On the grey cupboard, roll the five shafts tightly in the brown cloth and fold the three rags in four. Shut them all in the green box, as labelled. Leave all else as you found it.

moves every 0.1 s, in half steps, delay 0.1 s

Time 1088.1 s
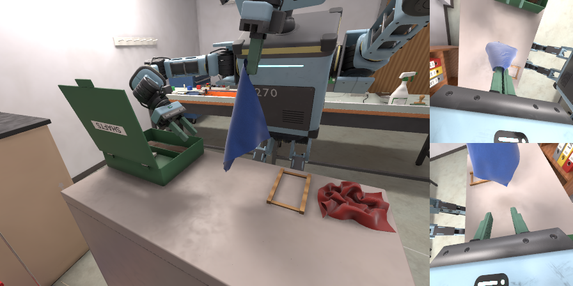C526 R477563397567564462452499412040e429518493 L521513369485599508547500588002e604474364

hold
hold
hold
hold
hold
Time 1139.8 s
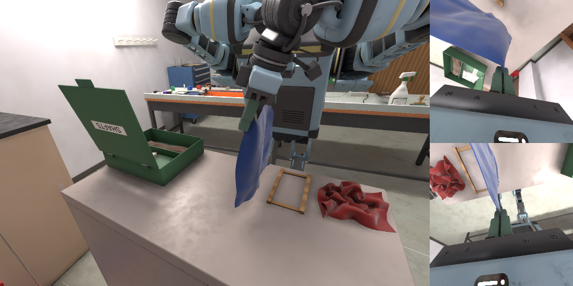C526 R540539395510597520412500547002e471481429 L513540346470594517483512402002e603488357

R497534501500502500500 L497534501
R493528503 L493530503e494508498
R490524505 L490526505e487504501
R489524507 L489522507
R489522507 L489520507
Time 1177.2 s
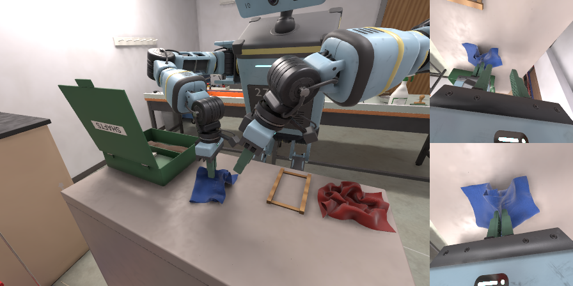C526 R493591380500600501464501407004e450510438 L513563348463591520452499412040e608502353

R500500500
hold
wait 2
R500488500
R500476500e502478501
R501470498e501476503
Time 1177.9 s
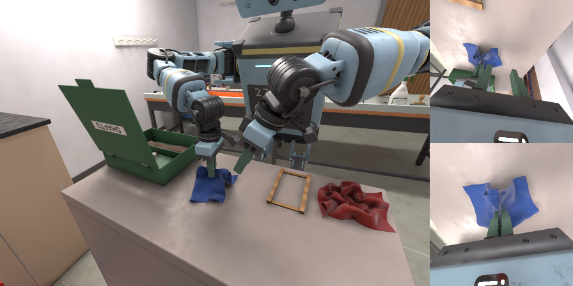C526 R493590380500600501465501406004e450509438 L513563348463591520452499412040e608502353

R501470498
R500472500498500499500
R500472500
R500472500
R500470500
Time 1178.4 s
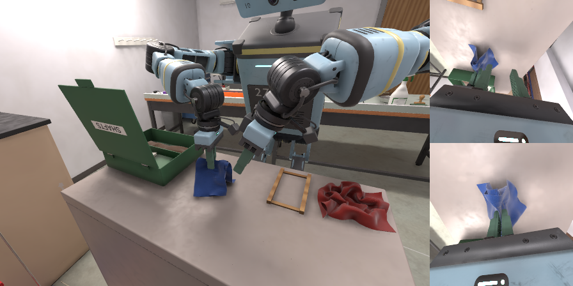C526 R493581380500600500465500406004e449503440 L513563348463591520452499412040e608502353

R499470502500504500500
R498468503500510500500
R496466502500512500500
R498466503500512500500
R498466503500512500500e500476507
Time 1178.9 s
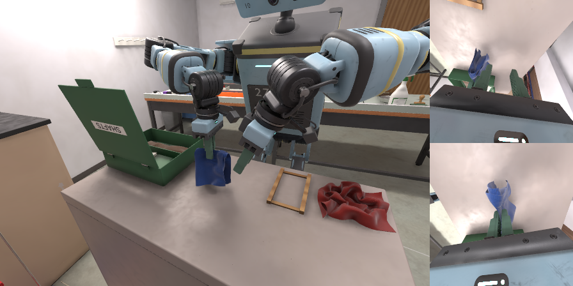C526 R493572381500600500458500409004e448499442 L513563348463591520452499412040e608502353

R496468502500512500500
R499482502
R499494502
hold
R500500500
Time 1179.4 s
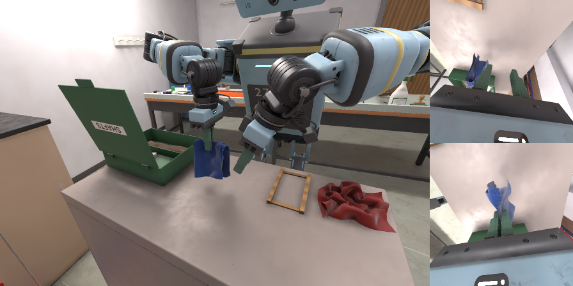C526 R492567381500600500453500412004e448496443 L513563348463591520452499412040e608502353

hold
hold
hold
hold
hold
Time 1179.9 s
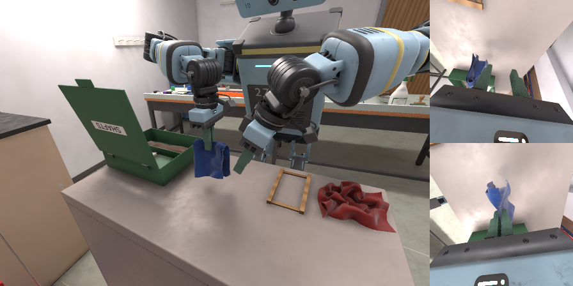C526 R492567381500600500453500412004e448496443 L513563348463591520452499412040e608502353

hold
hold
hold
hold
hold
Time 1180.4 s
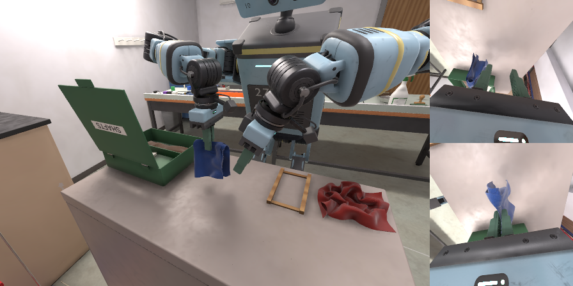C526 R492567381500600500453500412004e448496443 L513563348463591520452499412040e608502353

hold
hold
hold
hold
hold
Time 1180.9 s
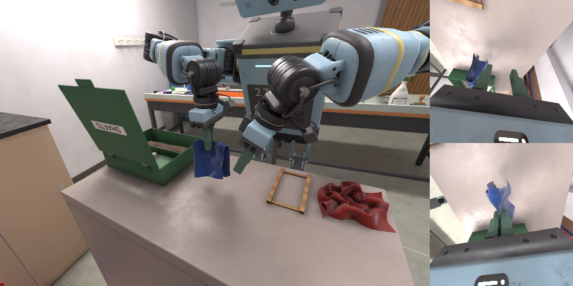C526 R492567381500600500453500412004e448496443 L513563348463591520452499412040e608502353

R493490503500514500500
R486480508500528500500
R484476511500532500500
R486478510502532501500
R485478509502534501500
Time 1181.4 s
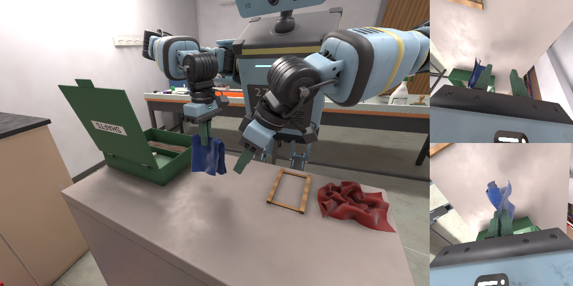C526 R489562383500600500434500425004e447494446 L513563348463591520452499412040e608502353

R485478509500534500500e494484517
R485476509500532500500e497478517
R484478511501530498500
R480484513500530500500
R476494516500530500500
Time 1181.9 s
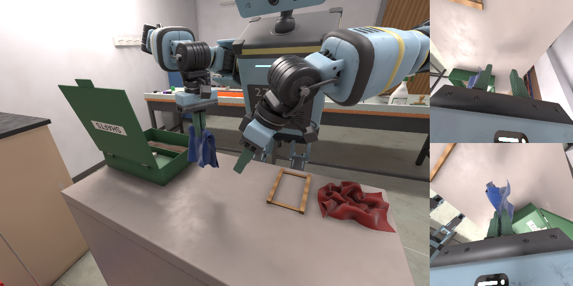C526 R485557386500600500416500446004e445490450 L513563348463591520452499412040e608501353

R472494515500530500500
R470496517500530500500
R472496518500532500500
R473496516502530501500e491494522
R473494516502530501500e491490525
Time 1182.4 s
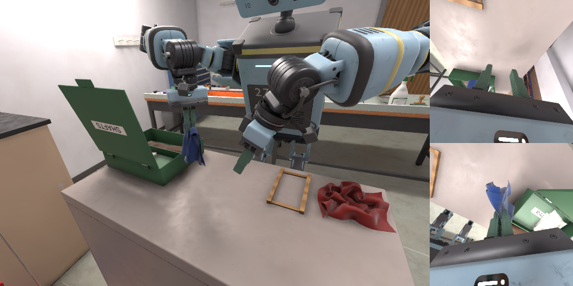C526 R478555391500600500404500473004e441490457 L513563348463591520452499412040e608502353

R473494516500530500500e491492525
R472496518500530500500
R472496515500530500500
R472494515500530500500
R472494518500530500500
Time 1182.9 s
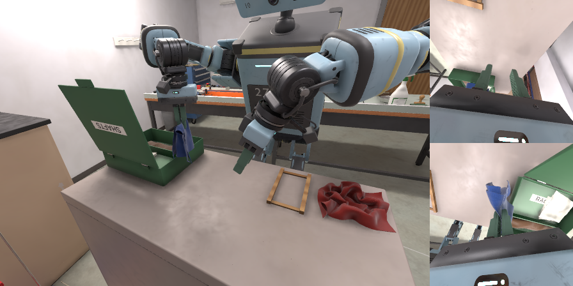C526 R470554395500600500400500501004e439488464 L513563348463591520452499412040e608502353

R472496518500530500500
R469496519500530500500
R460500522502526501500
R452504527502520501500e487506539
R446504530500516500500e487508544
